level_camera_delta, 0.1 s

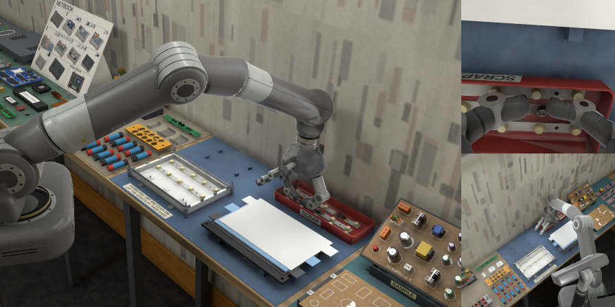R 218 871 1258, 0 100 0, -68 0 73, 16, tips 0 -21 158, 30 125 157, 0 19 160, -30 125 157. Base. Camera 899, 2 50 86, 100 -3 0

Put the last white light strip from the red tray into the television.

R500517500500500500501t500500500i500499501m500500500r500500500 B500500500
